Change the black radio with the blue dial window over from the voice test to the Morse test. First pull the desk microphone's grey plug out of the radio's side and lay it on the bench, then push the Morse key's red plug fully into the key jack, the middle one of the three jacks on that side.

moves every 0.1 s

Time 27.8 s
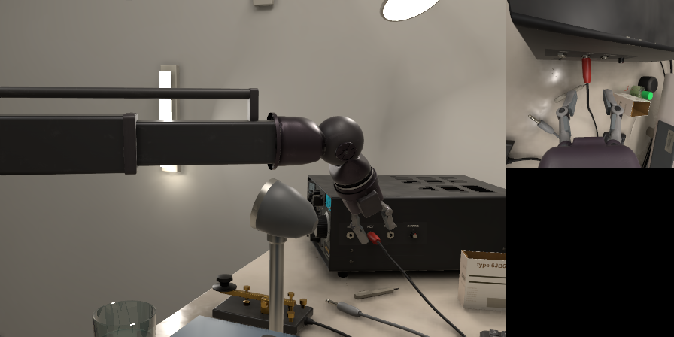C508 R557555462542581542588452505038e512516438

R500476499e499479499
R500472499e498478498
R500472500e497478498
R500473500e498478499
R500474500e499479500
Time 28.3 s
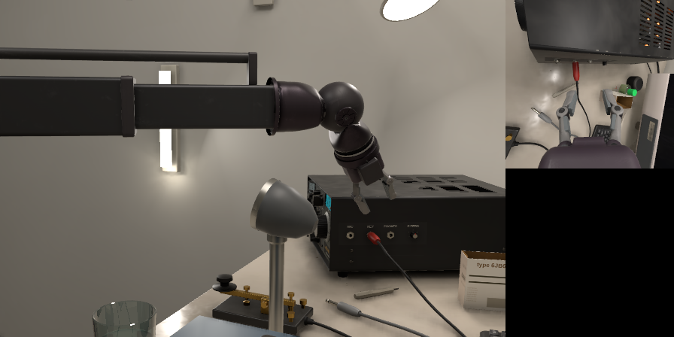C508 R557541462543580543587451504038e512504437

R500479500e501479501
R500487500e501485502
hold
hold
hold
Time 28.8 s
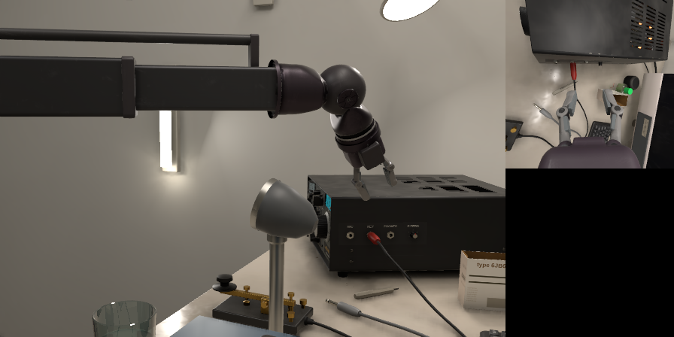C508 R557537462542581542588452505038e512497438

hold
hold
hold
hold
hold
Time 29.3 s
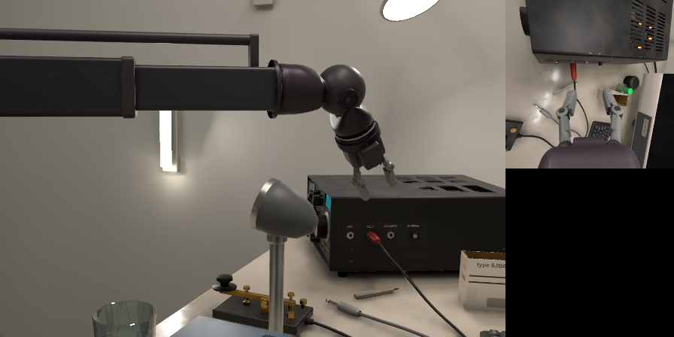C508 R557537462542581542588452505038e512497438

hold
hold
hold
hold
hold
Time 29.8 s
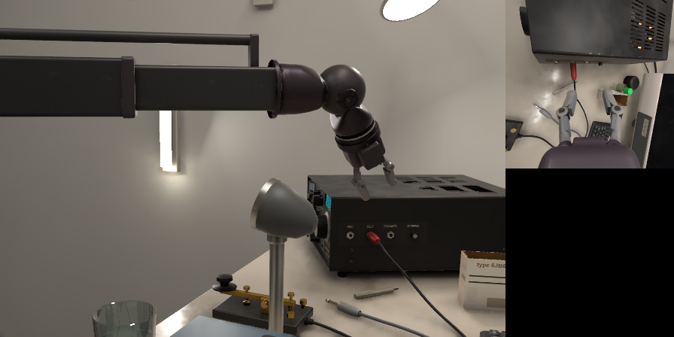C508 R557537462542581542588452505038e512497438

done
